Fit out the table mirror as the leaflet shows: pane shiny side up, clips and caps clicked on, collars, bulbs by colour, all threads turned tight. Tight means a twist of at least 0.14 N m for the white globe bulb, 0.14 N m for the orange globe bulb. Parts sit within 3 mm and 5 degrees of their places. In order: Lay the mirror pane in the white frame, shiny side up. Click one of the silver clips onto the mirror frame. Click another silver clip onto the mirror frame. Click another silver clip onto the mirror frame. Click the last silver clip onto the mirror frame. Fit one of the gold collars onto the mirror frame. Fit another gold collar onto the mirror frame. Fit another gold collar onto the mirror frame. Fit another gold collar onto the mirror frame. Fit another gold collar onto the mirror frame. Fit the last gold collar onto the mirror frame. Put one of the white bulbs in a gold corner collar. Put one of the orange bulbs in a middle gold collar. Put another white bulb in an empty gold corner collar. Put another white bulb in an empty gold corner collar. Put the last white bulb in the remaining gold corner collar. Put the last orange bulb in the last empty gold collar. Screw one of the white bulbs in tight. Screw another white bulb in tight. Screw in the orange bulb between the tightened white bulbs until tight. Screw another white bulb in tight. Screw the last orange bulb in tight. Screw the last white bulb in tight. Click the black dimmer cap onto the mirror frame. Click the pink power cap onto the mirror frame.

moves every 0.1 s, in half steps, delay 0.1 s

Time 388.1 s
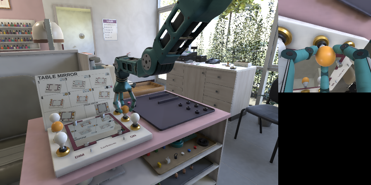C517 R479584443509597476533474409038t500475652i525514652m476514652e515515386

R503498500500550500500
R503498500500580500500
R504498499500604500500
R503498498500618500500m512494495
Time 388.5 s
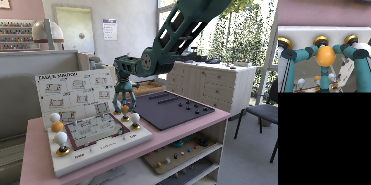C517 R480584443498597474493474404038t500475652i525514652m476514652e515515386

R505498496500620500500t500511496i486492495m513493495
R502498496500622500500t500512495i485491493m515492494
R502498496500622500500t500513495i484491493m516491494
R501498494499620498500m516491493
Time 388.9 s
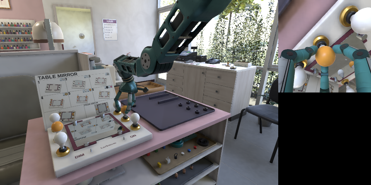C517 R480584443479597485423474442038t500475652i525514652m476514652e514514386

R499498496500620500500
R498498494498620501500
R496498495498618501500
R496498495498618501500
